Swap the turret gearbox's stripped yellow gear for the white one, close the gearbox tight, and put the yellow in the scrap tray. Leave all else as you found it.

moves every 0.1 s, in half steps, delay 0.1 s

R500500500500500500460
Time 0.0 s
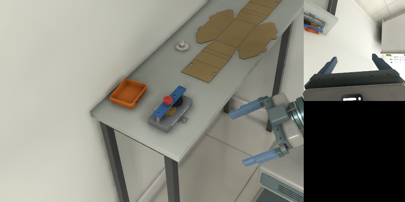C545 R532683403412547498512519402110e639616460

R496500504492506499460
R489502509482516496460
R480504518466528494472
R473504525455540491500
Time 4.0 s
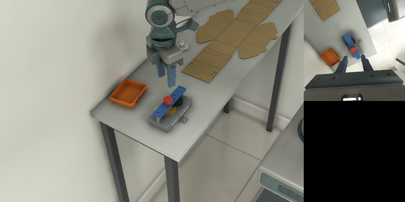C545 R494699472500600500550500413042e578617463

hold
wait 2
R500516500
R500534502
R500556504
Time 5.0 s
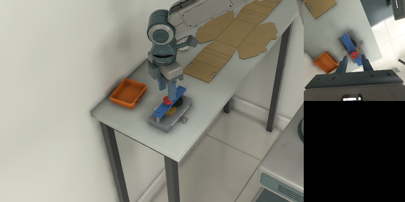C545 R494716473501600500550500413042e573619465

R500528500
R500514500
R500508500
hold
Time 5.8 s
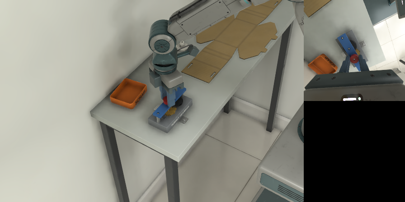C545 R494721473500600500549500413027e571620465

hold
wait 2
R500500500500478500500
R500500500500450500500
R500498500500414500500
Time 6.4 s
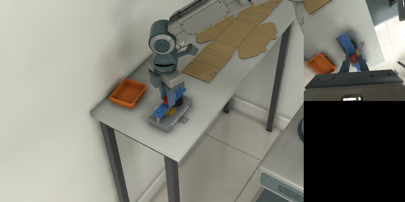C545 R494721473500600500563500422027e571620466

R500498500500390500500
R500498502500376500500
R500498502500374500500
R500498502500374500500
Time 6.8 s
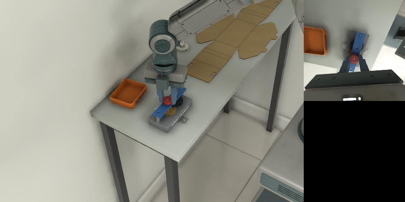C545 R494720473500600500600500493027e571620469

R500498500500374500500
R500498500498374500500
R500498500498374500500
R500498500500374500500
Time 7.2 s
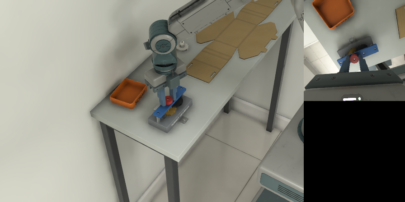C545 R494720473500600500568500573027e572621473

R500498502500374500500
R502498502500374500500
R502498502500374500500
R502498502500374500500
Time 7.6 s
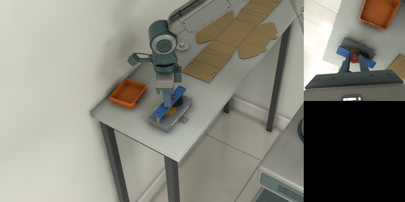C545 R493720473500600500486500599027e572621477

R502498502500374500500e500510536
R502498502500374500500
R502498502500374500500
R502498502500374500500
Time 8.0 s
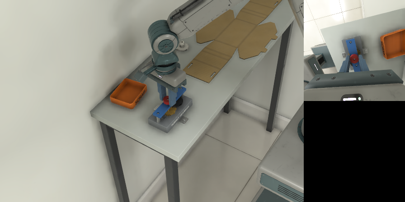C545 R494720473500600500414500552027e573623485

R500498502500374500500
R500498502500374500500
R500498502500374500500
R500498502500374498500e496528554
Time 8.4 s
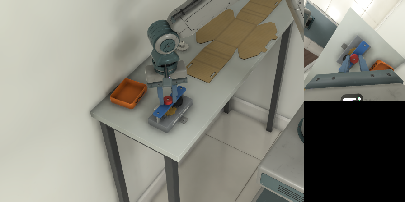C545 R494720473500600500406500466027e573627493

R500498502500378498500
R500498502500396500500
R500498502500422500500
R500498502500456500500
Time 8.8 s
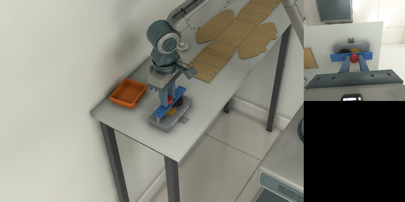C545 R494720473500600500453500412027e572632502

hold
hold
hold
R500500500500500500500
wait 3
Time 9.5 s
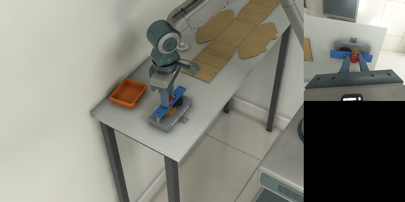C545 R494720473500600500460500409027e572633503

R500500502500514500510
R500498502500532500500
R500498500500568500500
R500500498500602500500
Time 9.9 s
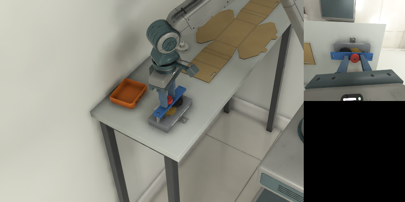C545 R494720473500600500439500421037e572631500

R500500500500622500500
R500500500500626500500
R500498500500626500500
R500500500500626500500
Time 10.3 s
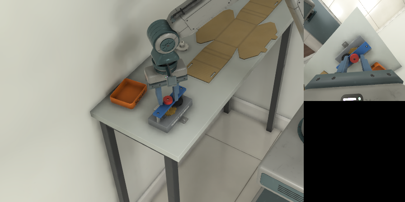C545 R494720473500600500400500495037e573625489

R500500500500626500500
R502500500500626500500e499488468
R502498500500624500500
R500500500500626500500
